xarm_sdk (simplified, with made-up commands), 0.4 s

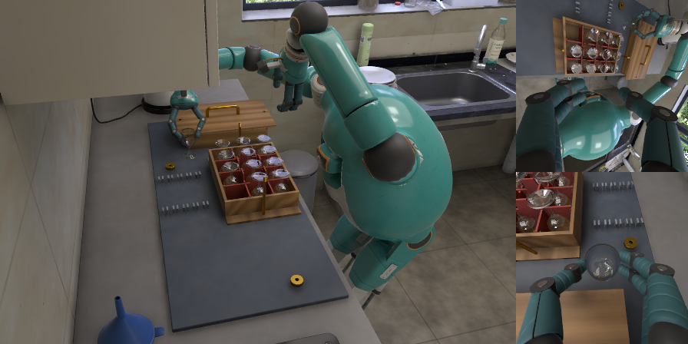R 557 -205 90, 1 71 -70, 100 0 1, 39, tips 0 -28 145, 12 28 147, -12 28 146. L 359 134 367, 5 -50 -87, 9 -86 50, 48, tips 0 33 145, 12 -32 146, -12 -32 147. Base. Camera 658 1084 828, -21 -80 -57, -97 24 2
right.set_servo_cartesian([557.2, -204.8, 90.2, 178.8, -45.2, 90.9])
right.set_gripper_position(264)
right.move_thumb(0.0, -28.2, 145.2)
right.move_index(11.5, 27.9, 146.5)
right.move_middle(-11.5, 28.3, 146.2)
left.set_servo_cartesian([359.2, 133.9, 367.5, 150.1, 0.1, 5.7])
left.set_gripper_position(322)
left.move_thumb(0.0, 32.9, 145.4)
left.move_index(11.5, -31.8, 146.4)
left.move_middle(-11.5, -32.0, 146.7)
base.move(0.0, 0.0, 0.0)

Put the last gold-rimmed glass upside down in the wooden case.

right.set_servo_cartesian([556.3, -204.3, 151.8, 179.5, -45.7, 90.0])
right.set_gripper_position(166)
right.move_thumb(0.0, -17.8, 142.6)
right.move_index(11.5, 19.3, 144.7)
right.move_middle(-11.5, 20.6, 144.5)
left.set_servo_cartesian([359.7, 77.9, 367.6, 150.1, 0.1, 5.7])
left.set_gripper_position(321)
left.move_thumb(0.0, 33.1, 145.8)
left.move_index(11.5, -31.4, 145.9)
left.move_middle(-11.5, -31.2, 146.2)
base.move(0.1, 0.0, 0.0)
